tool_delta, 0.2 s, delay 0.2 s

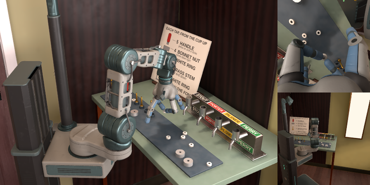R 100 908 1524, 0 100 0, -56 0 83, 11, tips 0 -15 127, 97 0 156, 0 15 127, -100 0 155. Base. Camera 1011, -1 46 89, 100 2 0

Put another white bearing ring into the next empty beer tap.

R500500474500500500489t500503498i500500500m500496497r502500500 B500500500
